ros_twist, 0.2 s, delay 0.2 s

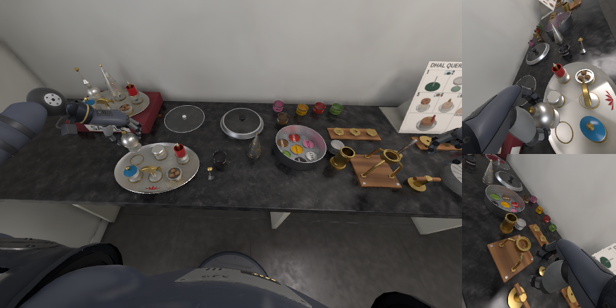R 516 -591 174, 0 0 -100, 82 58 0, 26, tips 15 26 125, 24 68 125, 6 67 126, -10 40 66, -21 39 59. L 478 439 133, 1 1 -100, -67 74 0, 48, tips 15 -15 124, 24 -79 125, 6 -78 125, -10 -42 56, -22 -42 51. Base. Head 8 54. Camera 122 11 603, 58 8 -81, 14 -99 0

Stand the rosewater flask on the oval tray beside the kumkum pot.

right_twist: {linear: {x: 0.000, y: 0.000, z: 0.000}, angular: {x: 0.00, y: 0.00, z: 0.00}}
right_gripper: {position: 0.026}
right_thumb: {thumb_x: 0.000, thumb_y: 0.000, thumb_z: 0.000}
right_index: {index_x: 0.000, index_y: 0.000, index_z: 0.000}
right_middle: {middle_x: 0.000, middle_y: 0.000, middle_z: 0.000}
right_ring: {ring_x: 0.000, ring_y: 0.000, ring_z: 0.000}
right_little: {little_x: 0.000, little_y: 0.000, little_z: 0.000}
left_twist: {linear: {x: -0.013, y: 0.031, z: -0.082}, angular: {x: 0.00, y: 0.00, z: 0.00}}
left_gripper: {position: 0.033}
left_thumb: {thumb_x: 0.000, thumb_y: 0.000, thumb_z: 0.000}
left_index: {index_x: 0.000, index_y: 0.000, index_z: 0.000}
left_middle: {middle_x: 0.000, middle_y: 0.000, middle_z: 0.000}
left_ring: {ring_x: 0.000, ring_y: 0.000, ring_z: 0.000}
left_little: {little_x: 0.000, little_y: 0.000, little_z: 0.000}
cmd_vel: {linear: {x: 0.000, y: 0.000}, angular: {z: 0.00}}
head: {pan: 0.00, tilt: 0.00}
